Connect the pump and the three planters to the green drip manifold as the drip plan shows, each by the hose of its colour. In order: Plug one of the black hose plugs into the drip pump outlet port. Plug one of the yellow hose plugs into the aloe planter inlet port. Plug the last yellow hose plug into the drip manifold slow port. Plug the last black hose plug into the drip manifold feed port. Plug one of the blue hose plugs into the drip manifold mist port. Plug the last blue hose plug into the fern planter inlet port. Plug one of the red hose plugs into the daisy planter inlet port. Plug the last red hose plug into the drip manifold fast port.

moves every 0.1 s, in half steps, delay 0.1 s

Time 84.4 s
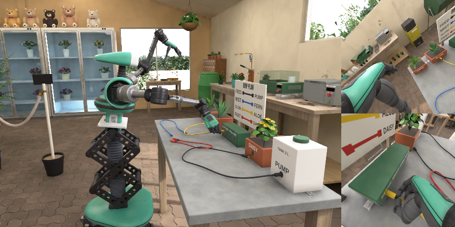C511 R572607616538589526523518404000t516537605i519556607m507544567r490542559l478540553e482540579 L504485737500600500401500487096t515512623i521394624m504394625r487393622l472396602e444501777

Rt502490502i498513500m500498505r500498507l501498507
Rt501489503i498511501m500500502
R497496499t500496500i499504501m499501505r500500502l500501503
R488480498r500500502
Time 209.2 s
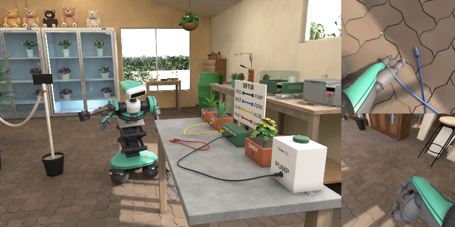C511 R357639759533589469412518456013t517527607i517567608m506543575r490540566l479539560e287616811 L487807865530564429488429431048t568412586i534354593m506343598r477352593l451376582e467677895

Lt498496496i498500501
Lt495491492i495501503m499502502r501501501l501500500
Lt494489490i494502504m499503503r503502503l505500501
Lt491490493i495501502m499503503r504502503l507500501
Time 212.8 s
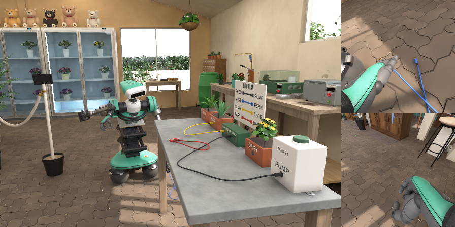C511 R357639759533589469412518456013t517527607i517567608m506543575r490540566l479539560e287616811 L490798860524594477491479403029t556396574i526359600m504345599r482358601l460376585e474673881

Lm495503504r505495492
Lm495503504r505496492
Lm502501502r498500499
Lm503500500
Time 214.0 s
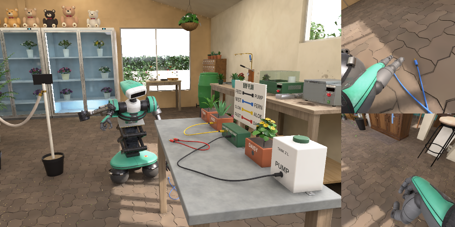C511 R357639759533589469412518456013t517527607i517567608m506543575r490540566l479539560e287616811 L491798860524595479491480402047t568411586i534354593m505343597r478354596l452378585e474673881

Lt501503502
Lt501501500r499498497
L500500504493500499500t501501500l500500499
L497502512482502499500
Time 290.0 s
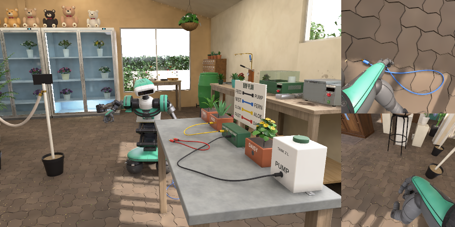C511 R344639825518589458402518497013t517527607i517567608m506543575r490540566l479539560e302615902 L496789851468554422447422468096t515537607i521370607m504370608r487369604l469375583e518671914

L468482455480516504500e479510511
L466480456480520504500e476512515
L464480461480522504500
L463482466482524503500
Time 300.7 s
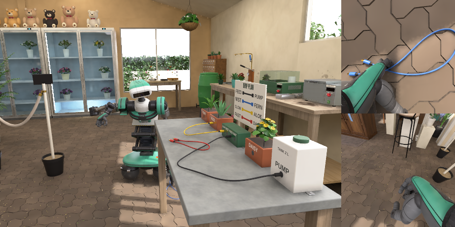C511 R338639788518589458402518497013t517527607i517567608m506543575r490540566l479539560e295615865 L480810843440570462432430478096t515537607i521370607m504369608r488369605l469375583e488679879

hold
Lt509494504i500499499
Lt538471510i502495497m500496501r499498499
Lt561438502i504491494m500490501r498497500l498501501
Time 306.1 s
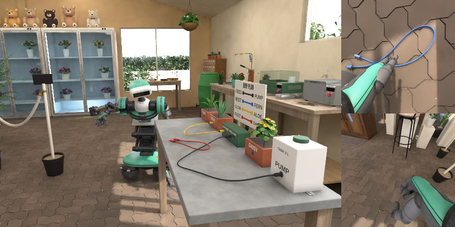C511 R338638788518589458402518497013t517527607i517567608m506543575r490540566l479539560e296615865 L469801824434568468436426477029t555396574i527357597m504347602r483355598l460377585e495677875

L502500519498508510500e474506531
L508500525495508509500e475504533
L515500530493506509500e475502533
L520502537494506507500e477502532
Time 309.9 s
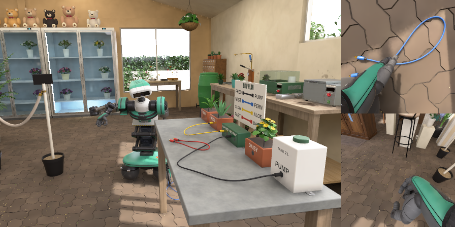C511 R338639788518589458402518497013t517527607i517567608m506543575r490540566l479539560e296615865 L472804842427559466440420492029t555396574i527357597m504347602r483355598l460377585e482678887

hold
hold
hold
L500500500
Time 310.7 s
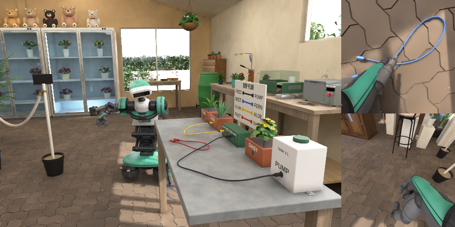C511 R338639788518589458402518497013t517527607i517567608m506543575r490540566l479539560e296615865 L472805842426559466440420492029t555396574i527357597m504347602r483355598l460377585e482678887

hold
hold
hold
Li500500501l500499498
Lt501501501i499509508m500504504r500501501
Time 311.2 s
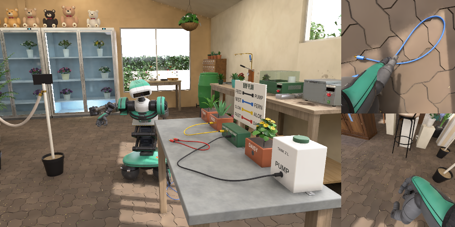C511 R338639788518589458402518497013t517527607i517567608m506543575r490540566l479539560e296615865 L472805842427559466440420492030t555396574i527356597m504346601r483355598l460377585e482678887

Lt504503502i498531516m500521515r500511509l501502502
Lt505505503i497550511m500545517r502534517l503517511
Lt508507505i497545500m500555506r503551510l506537511
Li498529492m500543495r503549497l506546501
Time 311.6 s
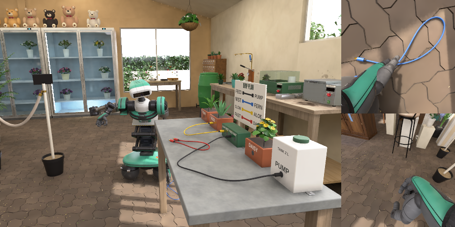C511 R338639788518589458402518497013t517527607i517567608m506543575r490540566l479539560e296615865 L472805842426559466440420492000t561401578i524407611m504393619r485392614l464399599e482678887

Lm500522493r502528493
Li500506497m500511495l502515494
Li500502499m500507496r500505497l501507496
Lt500501500r500504498l501503498
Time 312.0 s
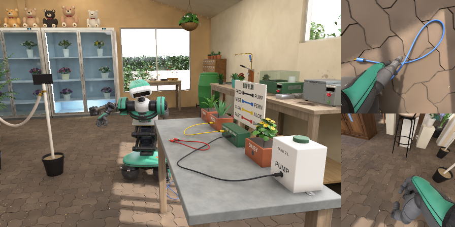C511 R338639788518589458402518497013t517527607i517567608m506543575r490540566l479539560e296615865 L472805842426559466440420492000t565404580i523422603m504417611r487421606l468432591e482678887

Lm501504497r500504498l500500499
L500500500i501498501
Li501497501m501502499
Li501496502
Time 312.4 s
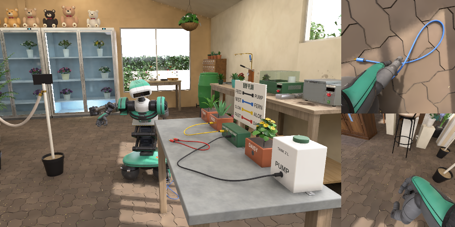C511 R338639788518589458402518497013t517527607i517567608m506543575r490540566l479539560e296615865 L472805842426559466440420492000t565405580i523423603m505418610r487422605l468432591e482678887

R503508503501500497500 Lm500501500r500501500
R514524507504498494500 Li500496502
R524540511508498492500 Li500496502m500501500
R530552515509498490500 Li500495502r500501500
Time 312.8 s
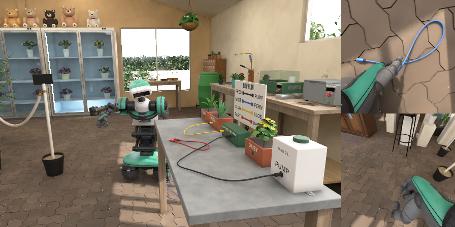C511 R340643789521590461402521496013t517527607i517567608m506543575r490540566l479539560e296616865 L472805842426559466440420492000t565405580i523421604m505417611r487422605l468432591e482678887

R536560517510498487500 Lm500501499l500500501
R539566520512496486500 Lm500501499
R542572521513496484500 Lr500501500
R544578522514496483500 Ll500499500
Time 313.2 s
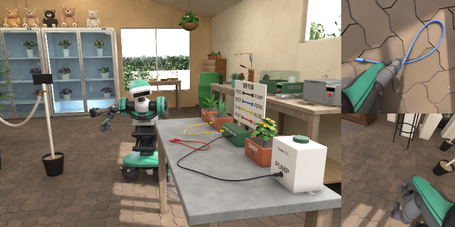C511 R350659794532590470406533497013t517527607i517567608m506543575r490540566l479539560e296620865 L472805842426559466440420492000t565405580i523420605m505415611r487422606l468432592e482678887

R547582523516496482500 Li501496501
R550588524515496480500
R552590525515496480500e508528499
R553592527515496480500
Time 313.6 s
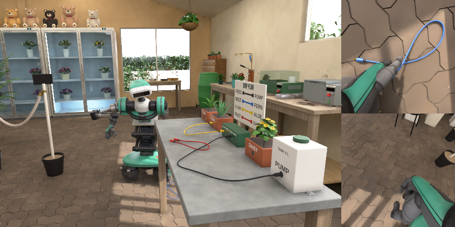C511 R361677800545587481411545499013t517527607i517567608m506543575r490540566l479539560e298626865 L472805842426559466440420492000t565405580i523419605m505415611r487422606l468431591e482678886

R553592527515494480500
R552592525515494480500 Lm500503500
R552588525515496480500
R548586525515496480500 Li500498501
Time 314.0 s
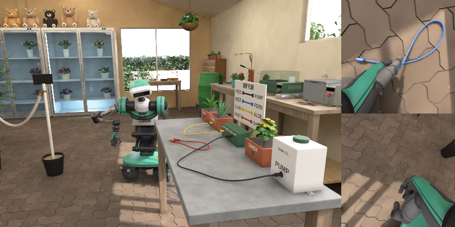C511 R371694805556582491417556501013t517527607i517567608m506543575r490540566l479539560e302635864 L472805842426559466440420492000t565405580i524419605m505416611r487422606l468431591e482678886

R545584524514496483500 Ll500500499
R544578522513496484500
R542572521513498486500e520532496 Lm500502499
R537566519512498486500
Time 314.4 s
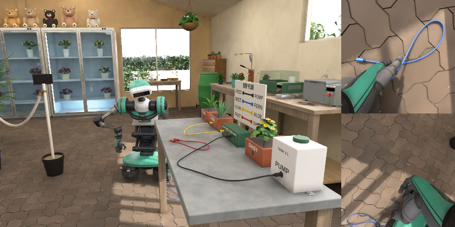C511 R382712811566575501425566506013t517527607i517567608m506543575r490540566l479539560e306643864 L472805842426559466440420492000t565405580i523419605m505416611r487422606l468431590e482678886

R533558516510498487500 Ll500500501
R529552516509498490500 Li499499501
R520538511506498493500
R509520507
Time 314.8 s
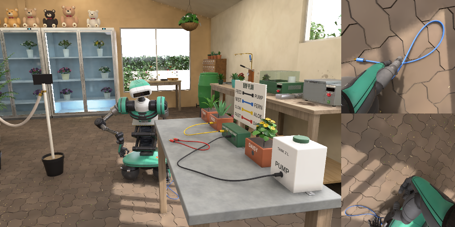C511 R388721814571570506430571509013t517527607i517567608m506543575r490540566l479539560e310649864 L472805842426559466440420492000t565405580i523419606m505416611r487422606l468431591e482678886

R503504503 Lm500502499r500500499
Li500499500
R500498500
hold
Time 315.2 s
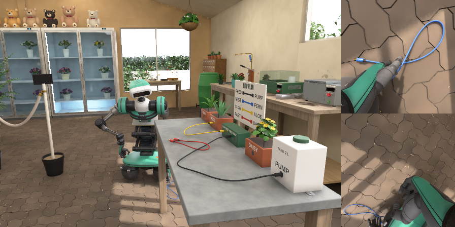C511 R388721814571570506430571508013t517527607i517567608m506543575r490540566l479539560e310649864 L472805842426559466440420492000t565405580i523419605m504416611r487422605l468431591e482678886

Li500499500m501502499
R499498498
hold
Lm500501499r500500501
hold
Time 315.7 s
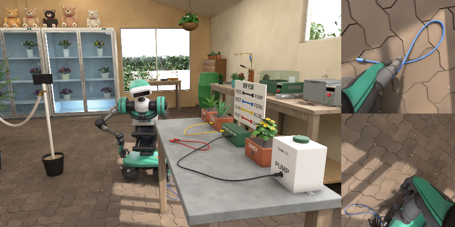C511 R388721813571570506430571508013t517527607i517567608m506543575r490540566l479539560e310649864 L472805842426559466440420492000t565405580i523419605m505416611r487422605l468431591e482678886

hold
hold
Li499500500m500501500r501514492
hold
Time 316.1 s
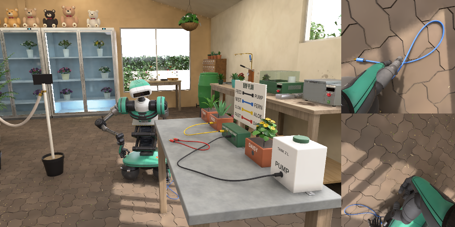C511 R388721813571570506430571508013t517527607i517567608m506543575r490540566l479539560e310649864 L472805842426559466440420492000t565405580i523420605m505417611r487424605l468432591e482678886

Li500506496m500506496r500505496l501505496
Lt498499500i500507496m500507495r500504498l500505496
Lt496498499i500507496m500507496r500505497
Lt495497499i500506497m500507496r500505496l500504498
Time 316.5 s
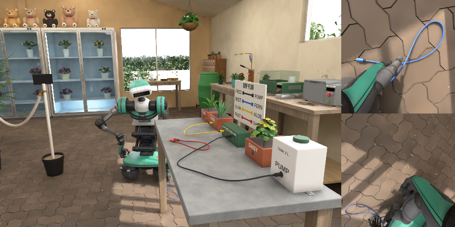C511 R388721813571570506430571508013t517527607i517567608m506543575r490540566l479539560e310649864 L472805842426559466440420492000t563404580i523427600m505424606r487432600l469438587e482678886

Lt495497499i500506496m500507496r500505496l501504498
Lt495498499i500505496m500506496r500505496l501503498
Li500503498r500503498
Lt497499499i500502499
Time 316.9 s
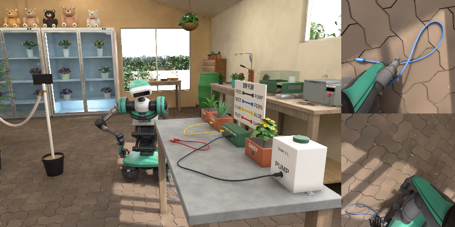C511 R388721813571570506430571508013t517527607i517567608m506543575r490540566l479539560e310649864 L472805842426559466440420492000t556401578i523434595m505432601r487438596l470441584e482678886

Lt498499499i500501499m500502499r500501499
Lm500501499
Li500501499
Lm500501500
Lt502501501i500502498m500503498r500502498l500502498
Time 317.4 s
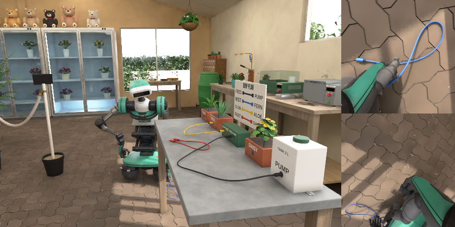C511 R388721813571570506430571508013t517527607i517567608m506543575r490540566l479539560e310649864 L472805842426559466440420492000t555400578i523436594m505433600r487438596l470441584e482678886

Lt503501501i500503497m500503497r500503497
Li500503497m500504496r500503497l500502498
Lt501500500i500504496m500504496r501504496l500503498
Lt498499500i500504496m500504495r501504496l500503497
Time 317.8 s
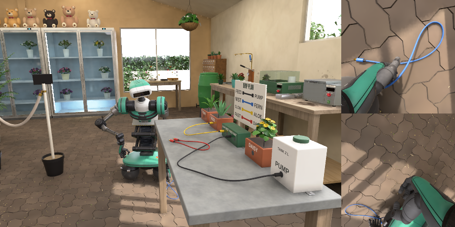C511 R388721813571570506430571508013t517527607i517567608m506543575r490540566l479539560e310649864 L472805842426559466440420492000t558401578i523440589m505439595r488442592l470445581e482678886

Lm500503497l500501499
Li500502497m500503497r500502498l501501499
Lt499500500i500502497m500502497r500502498
Lm500502497l500501499
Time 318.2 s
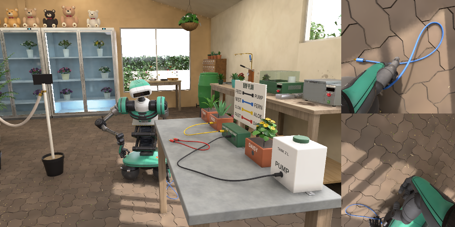C511 R388721813571570506430571508013t517527607i517567608m506543575r490540566l479539560e310649864 L472805842426559466440420492000t556400578i523443585m505442591r488445589l471446580e482678886

Li499501498m500502498r500502498
Lt499500499i499501498m500501498l500501499
Lm500501498
Li500501499r500501499
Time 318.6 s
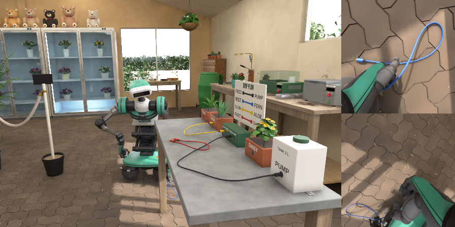C511 R388721813571570506430571508013t517527607i517567608m506543575r490540566l479539560e310649864 L472805842426559466440420492000t554400578i522444583m505443588r488447587l470447578e482678886

Li500501499m500501499r500501499
L500494496499500503500m500501499
L501488491499500507500
L500480485498500512500
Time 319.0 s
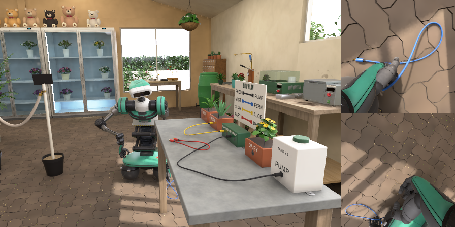C511 R388721813571570506430571508013t517527607i517567608m506543575r490540566l479539560e310649864 L472803841425557466442419492000t554400577i522445582m505444587r488448587l470447578e482678887

L498474481497502512500i500500499m500501499
L499468477496504515500e520496517
L498464475494504518500e529496516
L500460470493504518500e536494513
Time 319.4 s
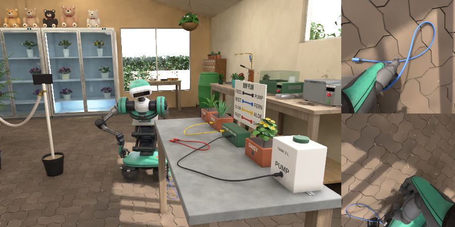C511 R388721813571570506430571508013t517527607i517567608m506543575r490540566l479539560e310649864 L471796836418546466452412496000t554400577i522445581m505445586r488448587l470447578e486677890

R500498500 L499454468493504518500e539492509
L499450468493504520500t501500501e538490508
L497448467493504520500t502500501
L494448466493504520500t502501501
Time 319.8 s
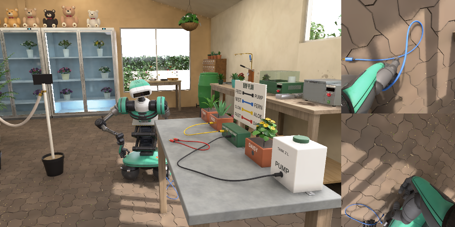C511 R388721813571570506430571508013t517527607i517567608m506543575r490540566l479539560e310649864 L470787830413535466462407501000t555400578i522445581m505445586r488448587l470447578e494675892

L493446464493504518500
L493446464494506518500t501501500
L490448467494506518500
L487450469494504516500t501500500
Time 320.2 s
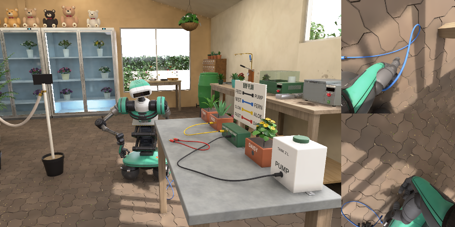C511 R388721813571570506430571508013t517527607i517567608m506543575r490540566l479539560e310649864 L468774822407521469476403507000t557401578i522445581m505445586r488448587l470447578e497674892

L486452471495504513500t501500500
L487456475497504512500
L486462478498502512500
L488468481497502508500
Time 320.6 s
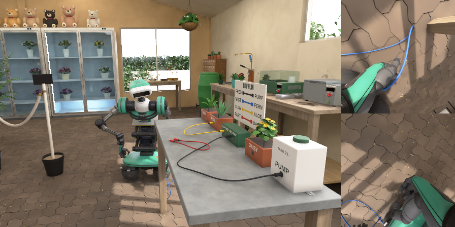C511 R388721813571570506430571508013t517527607i517567608m506543575r490540566l479539560e310649864 L465766817406513470483402509000t558401579i522445581m505445586r488448587l470447578e499674893

L491472484496502506500
L494482492
L498490496
L500498500501500502500
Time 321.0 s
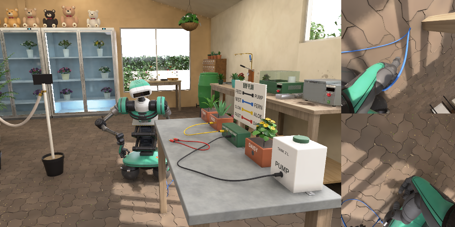C511 R388721813571570506430571508013t517527607i517567608m506543575r490540566l479539560e310649864 L464762815405511471486402510000t558401579i522445581m505445586r488448587l470447578e500673894

hold
hold
hold
hold
